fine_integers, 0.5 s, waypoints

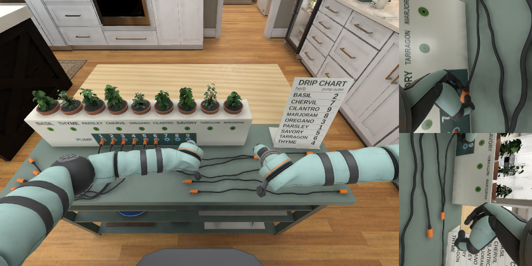R 447 -236 898, 29 -57 -77, 89 45 0, 8, tips 15 25 91, 15 54 92, 5 37 62. L 523 68 816, 24 53 -81, -88 48 5, 1, tips 15 -30 89, 15 -50 91, 6 -37 53. Base. Head 0 45. Camera 117 -1 1411, 65 0 -76, 0 -100 0
44680,-23650,89812,13107,21349,-4769,831,1512,2466,9086,1479,5445,9168,541,3670,6240,52276,6831,81631,-13051,22398,4782,110,1487,-3000,8903,1525,-4990,9090,563,-3749,5275,0,0,0,-1,7780

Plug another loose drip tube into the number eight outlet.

44681,-23648,89806,13109,21348,-4773,864,1552,2540,9035,1478,5443,9171,541,3675,6255,52767,8125,82195,-8678,24648,3167,0,1674,-4426,8066,1833,-3493,8143,563,-3751,5266,-2,0,-2,-7,7775
